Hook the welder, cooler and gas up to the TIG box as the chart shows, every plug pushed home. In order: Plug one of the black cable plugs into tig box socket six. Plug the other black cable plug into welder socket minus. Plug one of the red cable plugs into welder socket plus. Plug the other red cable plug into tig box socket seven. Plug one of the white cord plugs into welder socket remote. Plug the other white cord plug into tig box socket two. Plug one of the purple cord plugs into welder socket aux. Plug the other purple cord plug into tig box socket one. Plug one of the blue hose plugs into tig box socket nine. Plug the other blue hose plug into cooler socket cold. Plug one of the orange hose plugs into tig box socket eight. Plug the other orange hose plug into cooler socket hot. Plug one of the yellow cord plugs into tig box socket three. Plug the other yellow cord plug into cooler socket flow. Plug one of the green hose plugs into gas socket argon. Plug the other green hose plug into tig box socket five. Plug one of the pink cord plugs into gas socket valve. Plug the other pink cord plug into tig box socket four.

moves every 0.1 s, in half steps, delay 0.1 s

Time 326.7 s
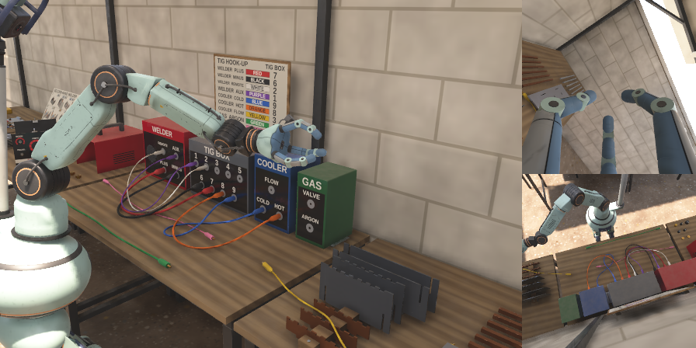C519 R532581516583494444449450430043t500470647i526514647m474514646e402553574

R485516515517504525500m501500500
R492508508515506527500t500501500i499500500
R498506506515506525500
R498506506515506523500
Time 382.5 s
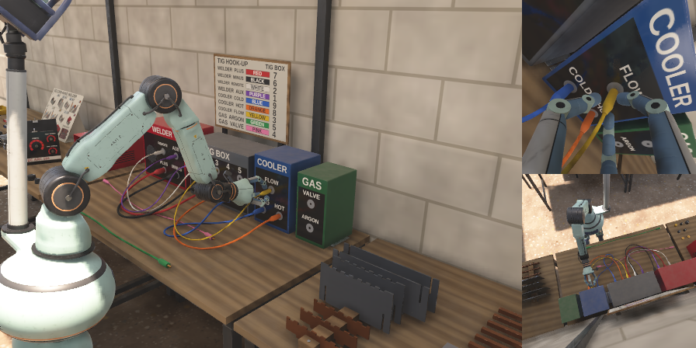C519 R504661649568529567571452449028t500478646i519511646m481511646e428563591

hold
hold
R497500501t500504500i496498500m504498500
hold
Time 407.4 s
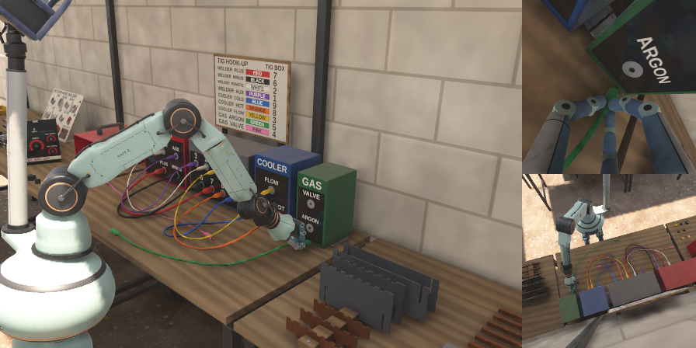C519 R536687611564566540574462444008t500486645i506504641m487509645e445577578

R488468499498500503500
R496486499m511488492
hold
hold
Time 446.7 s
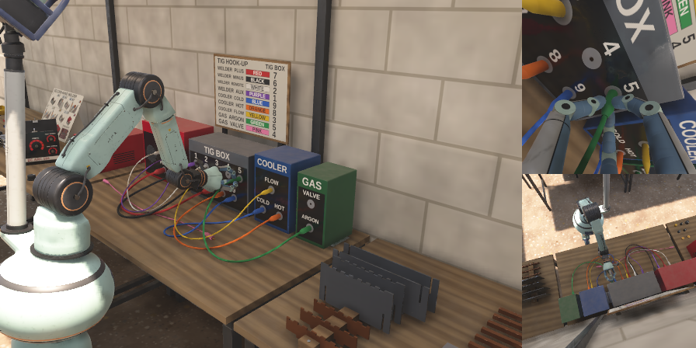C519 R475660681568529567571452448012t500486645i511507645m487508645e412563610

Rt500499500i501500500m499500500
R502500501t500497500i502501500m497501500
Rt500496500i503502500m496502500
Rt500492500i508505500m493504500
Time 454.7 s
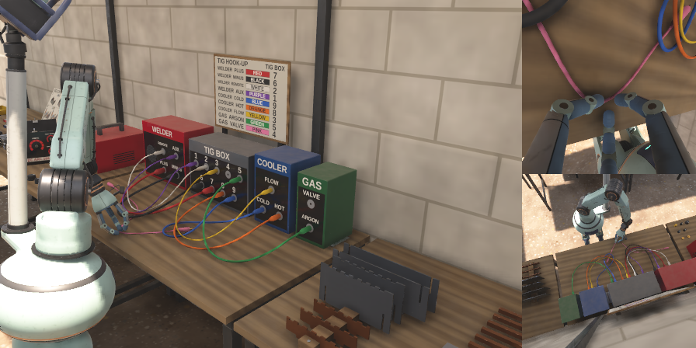C519 R374694643546588489532472409020t500483646i516509646m484509647e360558622

R475506512t500489504
R463506523
R455504530
R452504535499502502500
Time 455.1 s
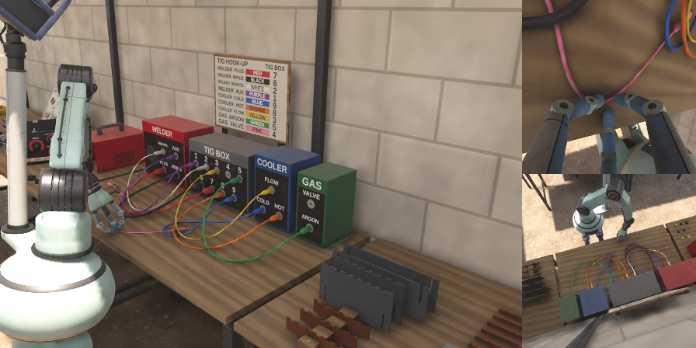C519 R368694647546588489532472410019t500483646i516509646m484509647e358559622

R452506538t500488504
R452506538500504500500
R452506538500504500500
R454506539500504500500
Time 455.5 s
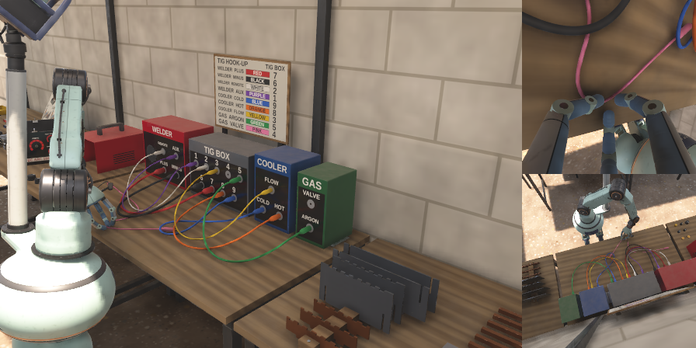C519 R358694654546588488530472409020t500483646i516509646m484509647e352562625

R456506540499504502500
R455506542499504502500
R455506542502504501500
R455506542502506501500t500488504
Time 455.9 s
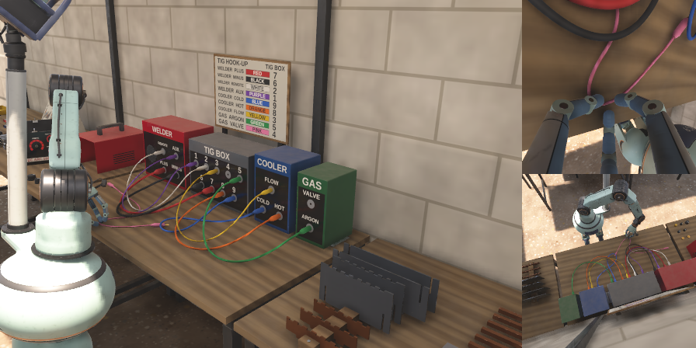C519 R349694663545588486527471408020t500483646i516509646m484509647e347567627

R457506541
R469506532499504502500t500487504
R478506521
R488506511t500487505
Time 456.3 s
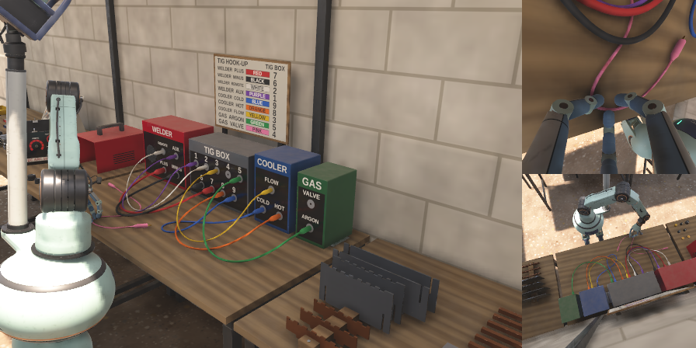C519 R341694670545588484523472407020t500483646i516509646m484509647e343573630

R493506503500500500500
hold
hold
hold
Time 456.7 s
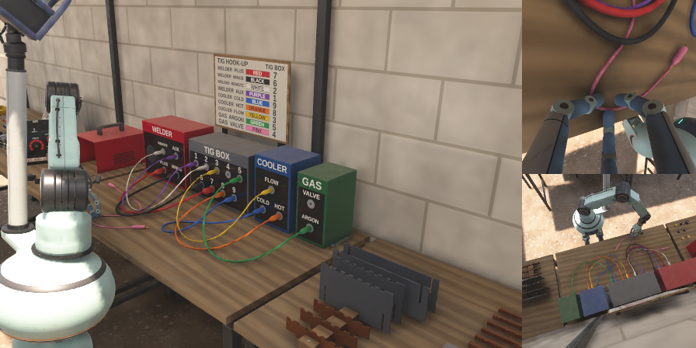C519 R341694670545588484523472407020t500483646i516509646m484509647e342574630

R505492496498498499500
R515476489498496496500t500483504i504502500m497502500
R534466475500492490500
R552460463500490483500t500502498
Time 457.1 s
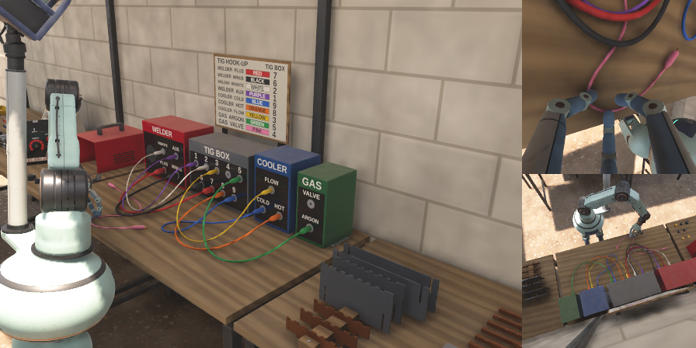C519 R343690669547587485524471407031t500469650i517510646m483510647e343571629

R560462458501488481500t500509497
R563470458501488481500t500510497
R567478459501488481500
R568486461501488481500
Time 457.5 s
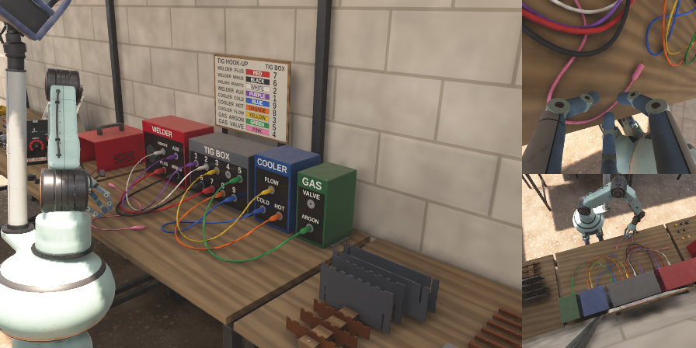C519 R357683660560580490528468409030t500476647i519511646m481511647e346563623

R554494471502492487500
R535502485500496493500
R516504494
R504502498
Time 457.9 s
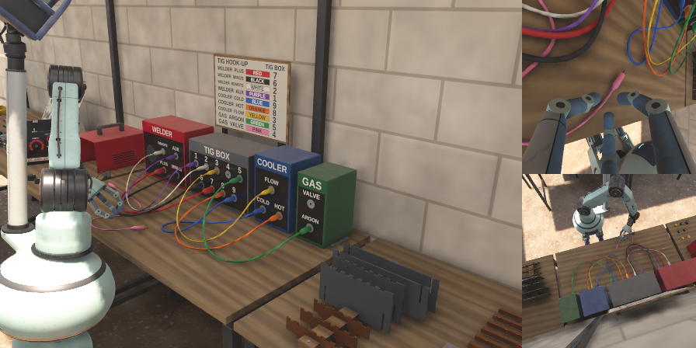C519 R367682654566575494530466411029t500477647i520511646m481511647e350559621

R500500500
hold
hold
R516504494501492498500
R535510488501484498500
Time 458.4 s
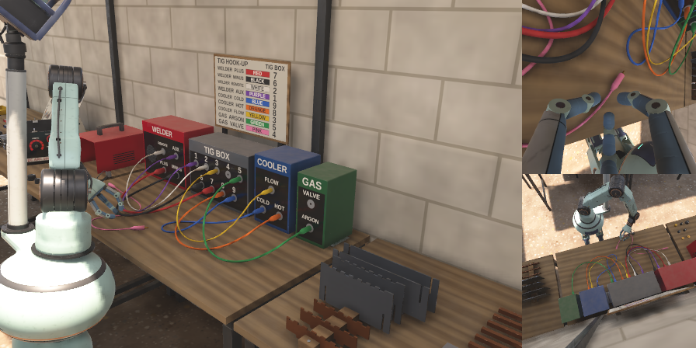C519 R368682654567574495531466411029t500477647i520511646m481511647e350560622

R551518482500478500500
R560526480502476501500
R552538484502480501500
R534544492500486500500
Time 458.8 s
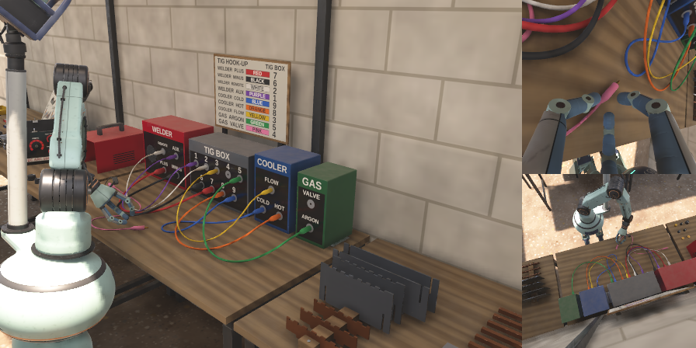C519 R380687651567574506545467417029t500477647i520511646m481511647e355558621

R519540496
R507528500
R502514501
hold
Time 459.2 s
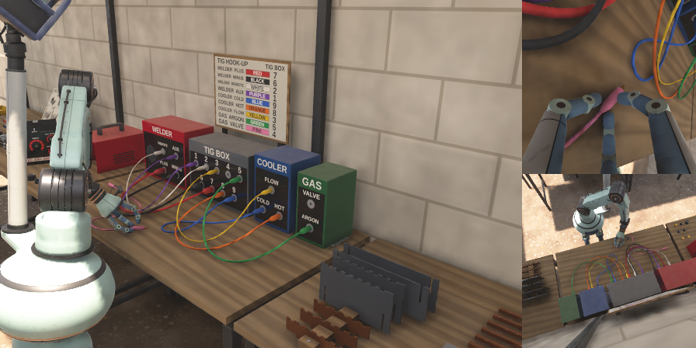C519 R383694650567574509548467419027t500480646i520511646m481511647e356563626

Rt500497501
Rt500496501
Rm499500500
Rt500495502
hold
Rt500495502
Rt500501502i495497500m504497500
R502510497t500509501i490494500m509494500
R503514495t500509501m509494500
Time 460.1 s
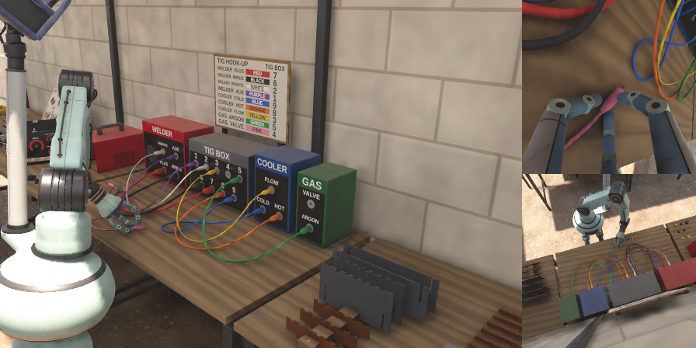C519 R383694650567574510548467419026t500480646i519511646m481511646e356564626

R503512495t500502499i494497497m505496497
R502510497t500501499i494496496m505496497
R504512498
Rt500501500
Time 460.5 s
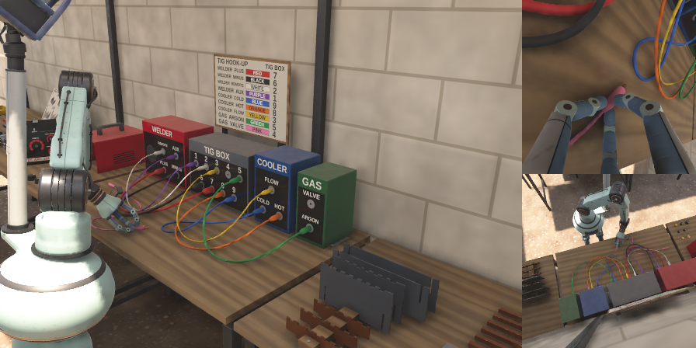C519 R383695650567574510548467419012t500488644i514508646m488508646e356564627

R502510497
hold
R502500497
R501488496
R495470497i495498498m505496497
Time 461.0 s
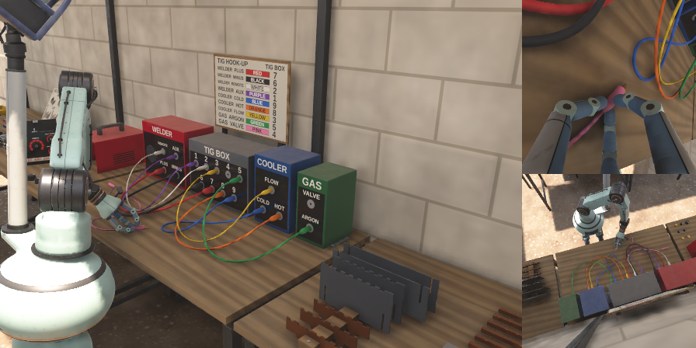C519 R383695650567574509548467419012t500487645i513507646m488508646e356564627

R487454498t500504498m505496497
R482446498t500505498i499500500m505495497
R485448497
R491468499t500506498i498499500m506494497
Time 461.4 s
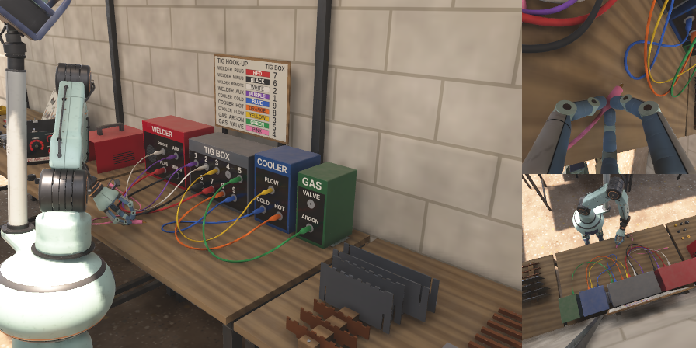C519 R381686649566574509548467419009t500487645i509505644m489508645e356557620

Rt500507497i497498499m507493496
Rt500508496m508492495
R500500500i496498498m508491495
hold
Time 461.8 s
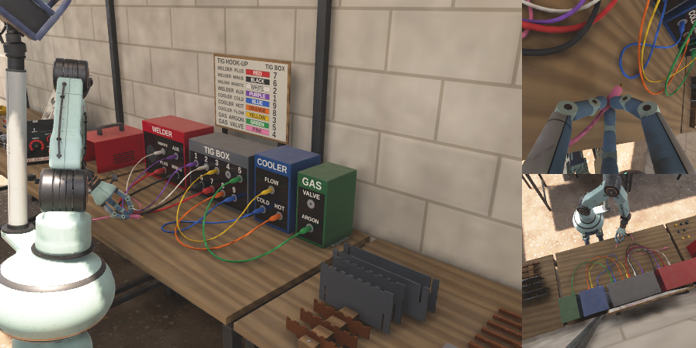C519 R380682649567574509548467419008t500488645i509505645m489508646e356554617

hold
Ri498498499
hold
R501500498500502500500m507490494
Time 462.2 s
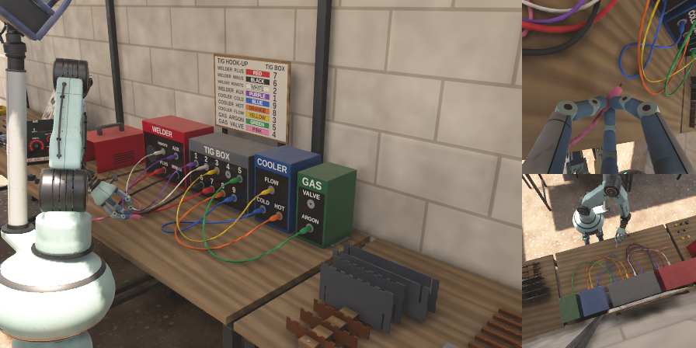C519 R380682649567574509548467419007t500488645i509504645m490507646e356554617

R511502488500508500500
R522502471501516498500
R537502453499528497500t499509496i499499500
R549502439499536497500
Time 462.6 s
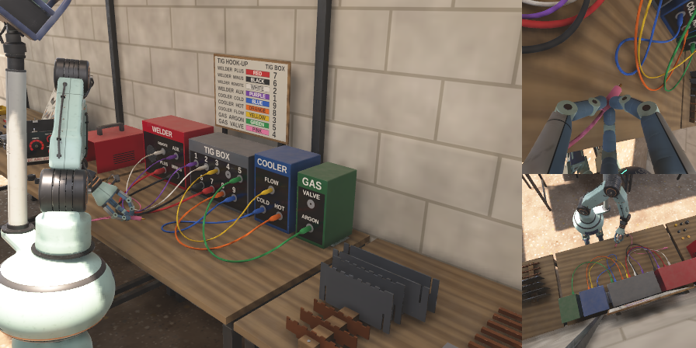C519 R382682646567574505543467416007t500488645i509504645m489507646e358554617

R555504431499538497500
R558504426499538497500
R562502424498538496500t499509495i500499500m507489494
R563502422498534496500t499510495i499499500m508489494
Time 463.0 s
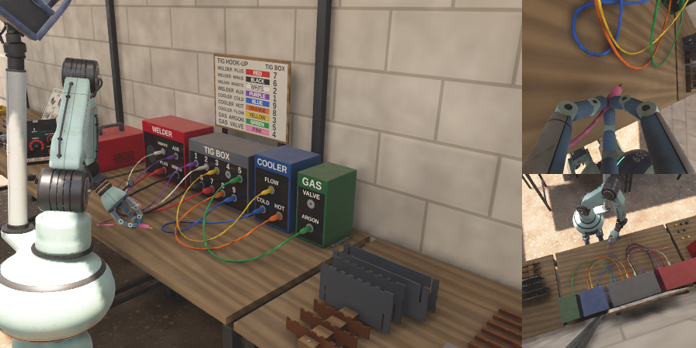C519 R394683631567573486517466408007t500488646i509504645m489507646e365554618

R563504422499530497500t499511494i498498499m509488493
R560502422499526497500t499512493i496497498m510487492
R563502422497522498500t499513493i496497497m511486491
R565502423495520497500t499513493
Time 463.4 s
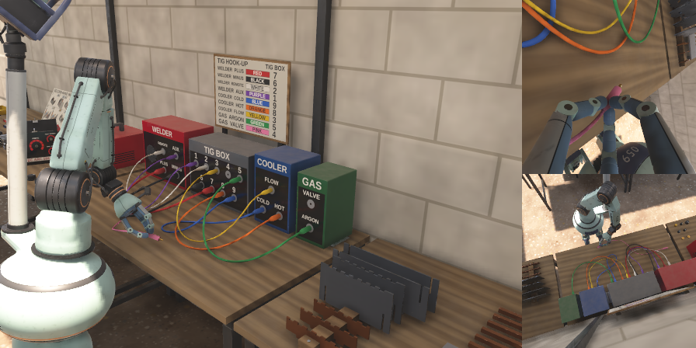C519 R408684613563571470494465406007t500488645i509504645m489507646e376553617

R565504426492522497500t499512493i497497498
R566504429488522499500
R567502430487520498500t499512494i499498500
R568502428488518499500t499512494
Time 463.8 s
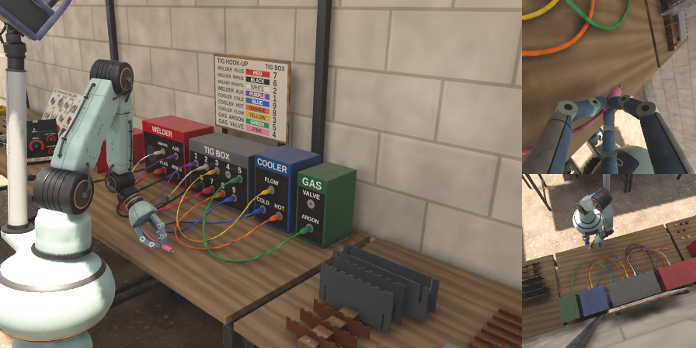C519 R423684596558568455479460411006t500488645i508504644m489506646e390555614

R567500427491514499500t499512493i499499499
R567498427493512500500
R566498429493510500500
R566496429494508498500
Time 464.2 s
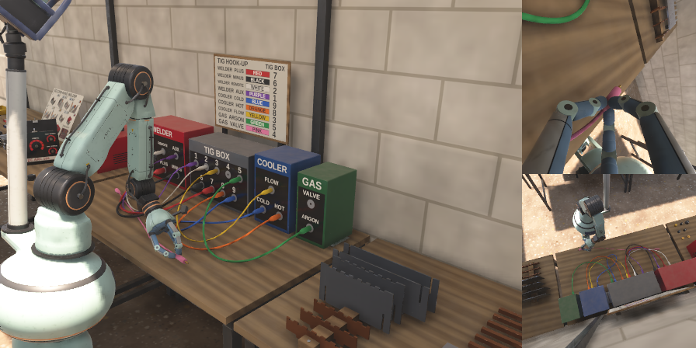C519 R438684579551565444468454417006t500488645i508504645m489506646e405557608

R567492427497504498500
R565488426498502496500
R565486426499500494500t499512494m512486491
R565484426499496494500t499512494
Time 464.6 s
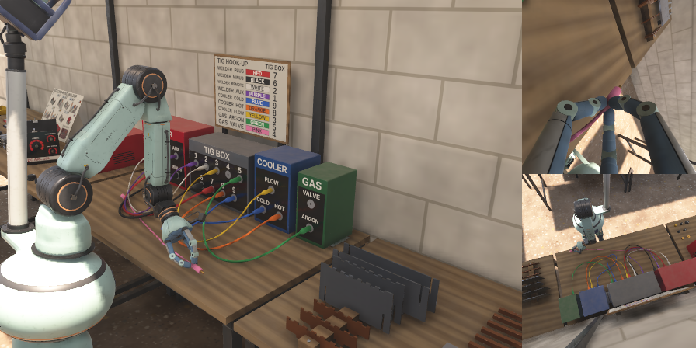C519 R453683562549562439464452420006t500488645i508504644m489506646e417557597

R562478426500494493500t499511494
R563474429498492492500t499512493m512486490
R562470431498490489500
R561468432499486487500
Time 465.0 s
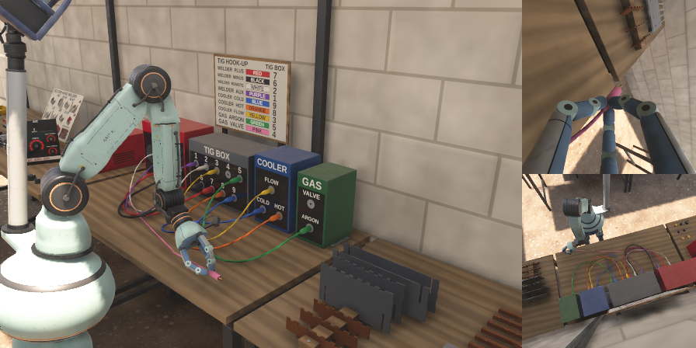C519 R468678545554560441464453420006t500488645i508503644m489506646e424554582

R562464434498480484500t499511494m511486491
R563460436496476481500
R562456441493474478500
R562456445493472478500t499512494
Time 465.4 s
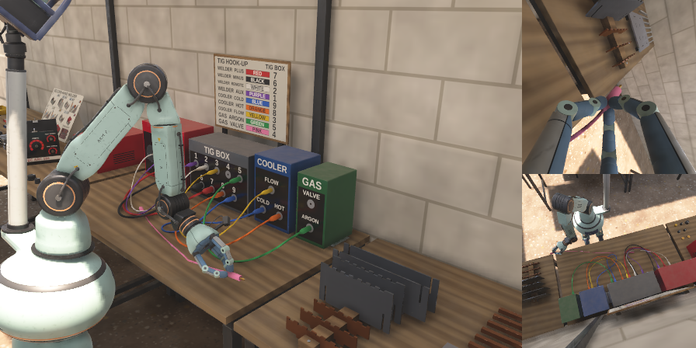C519 R482670530568552448470455416006t500488645i508503644m489506646e426551568

R568454450493472478500t499512494
R570454454491474477500t499512494
R554466467492480483500t499512493m512486490
R535478480496486488500
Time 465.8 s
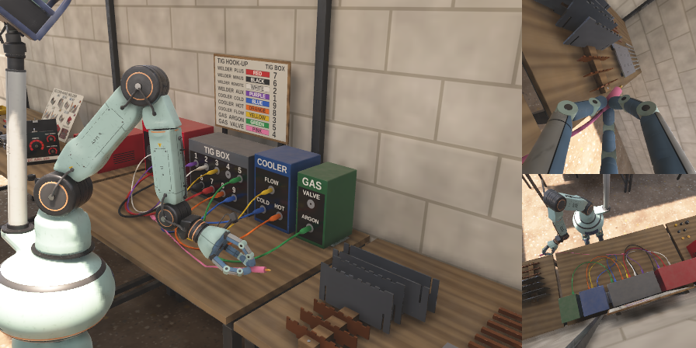C519 R497659518584536460479453414006t500488645i508503644m489506646e427551554

R518488491497492493500t499510495i499500500m510488492
Rt499507496i500501500m507491494
Rt499508496m508490494
Rt499509495
